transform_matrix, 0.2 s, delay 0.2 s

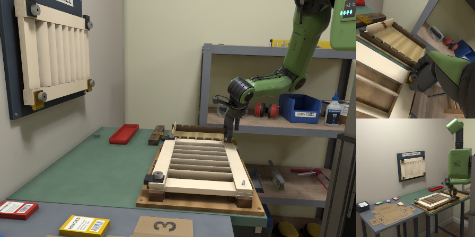R 187 -384 62, 0 0 -100, -46 -89 0, 31, tips 15 24 125, 24 69 126, 6 70 125, -10 40 66. Base. Camera 745 459 364, -37 -90 -23, -93 37 4
matrix: 0.888 -0.461 0.001 0.187 -0.461 -0.888 -0.003 -0.384 0.002 0.003 -1.000 0.062; gripper: 0.031; thumb: 0.015 0.024 0.125; index: 0.024 0.069 0.126; middle: 0.006 0.070 0.125; ring: -0.010 0.040 0.066
base: 0.000 0.000 0.000

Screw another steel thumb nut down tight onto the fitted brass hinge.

matrix: 0.922 -0.386 -0.028 0.188 -0.385 -0.923 0.012 -0.384 -0.030 0.000 -1.000 0.063; middle: 0.006 0.070 0.126
